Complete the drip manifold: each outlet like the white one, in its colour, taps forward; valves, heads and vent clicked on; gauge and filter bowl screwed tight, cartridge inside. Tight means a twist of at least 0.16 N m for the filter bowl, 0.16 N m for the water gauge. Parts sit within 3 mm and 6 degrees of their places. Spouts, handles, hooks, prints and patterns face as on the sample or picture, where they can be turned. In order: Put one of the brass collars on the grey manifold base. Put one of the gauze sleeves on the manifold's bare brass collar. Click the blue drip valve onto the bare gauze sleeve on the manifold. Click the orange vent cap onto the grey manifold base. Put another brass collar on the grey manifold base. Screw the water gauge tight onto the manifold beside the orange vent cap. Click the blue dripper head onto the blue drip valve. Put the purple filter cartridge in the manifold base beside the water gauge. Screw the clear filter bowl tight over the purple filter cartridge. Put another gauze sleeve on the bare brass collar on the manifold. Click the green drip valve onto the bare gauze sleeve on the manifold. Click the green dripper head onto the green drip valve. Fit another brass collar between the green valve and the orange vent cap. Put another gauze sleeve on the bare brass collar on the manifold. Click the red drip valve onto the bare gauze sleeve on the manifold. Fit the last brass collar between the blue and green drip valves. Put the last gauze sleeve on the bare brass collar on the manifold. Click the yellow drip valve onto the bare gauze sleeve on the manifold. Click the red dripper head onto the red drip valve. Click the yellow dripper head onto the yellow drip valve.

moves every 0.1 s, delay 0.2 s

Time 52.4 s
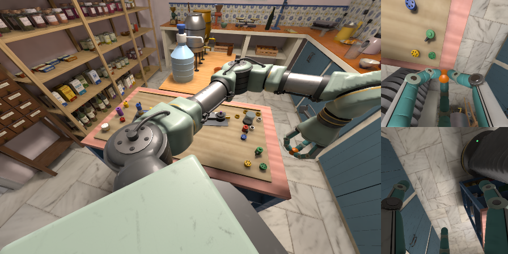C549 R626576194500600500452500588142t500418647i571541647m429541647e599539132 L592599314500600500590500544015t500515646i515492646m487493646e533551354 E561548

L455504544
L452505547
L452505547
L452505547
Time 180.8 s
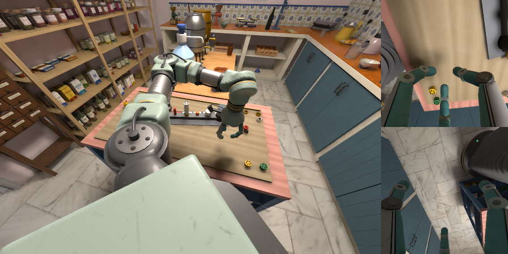C549 R626576194500600500452500588142t500418647i571541647m429541647e600539132 L545613340500600500497500600039t500528646i524487646m476486646e486554373 E561548

L555508462500521500500
L555508462500521500500
L551509465500520499500
L543511470500517499500
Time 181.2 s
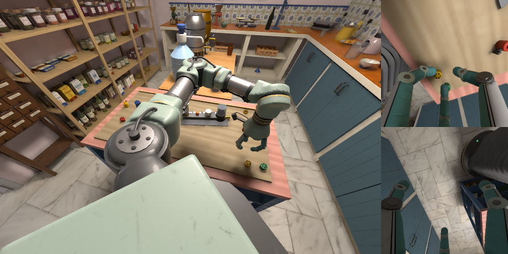C549 R626576194500600500452500588142t500418647i571541647m429541647e600539132 L564616326500600500524500597039t500528646i524487646m476486646e511555366 E561548

L530514478500512499500
L518518485
L507516491
L502510496
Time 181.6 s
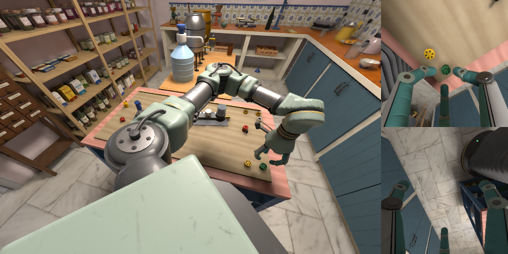C549 R626576194500600500452500588142t500418647i571541647m429541647e600539132 L579621316500600500542500591039t500528646i524487646m476486646e525558359 E561548

hold
hold
hold
L498506501
